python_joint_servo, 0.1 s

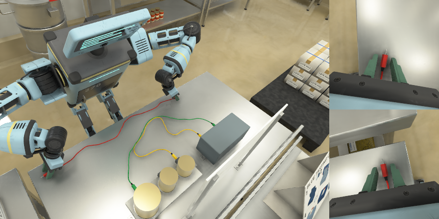R joints 145 75 -123 134 -107 102 -33, 366 -426 865, -1 -46 -89, -100 1 1, 31. L joints -26 125 45 141 76 -92 156, 369 340 865, 13 46 -88, 96 -27 0, 31. Torso joints 349. Base. Camera 927 -358 1767, -44 48 -76, 66 75 9
right.servo_j([2.532, 1.316, -2.141, 2.338, -1.860, 1.788, -0.575])
right.gripper.move(0.031)
left.servo_j([-0.452, 2.178, 0.791, 2.466, 1.334, -1.597, 2.723])
left.gripper.move(0.031)
torso.move(0.349)
base.move(0.000, 0.000, 0.000)

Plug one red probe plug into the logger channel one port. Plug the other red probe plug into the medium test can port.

right.servo_j([2.532, 1.314, -2.141, 2.337, -1.858, 1.789, -0.574])
right.gripper.move(0.000)
left.servo_j([-0.457, 2.172, 0.788, 2.461, 1.330, -1.588, 2.725])
left.gripper.move(0.000)
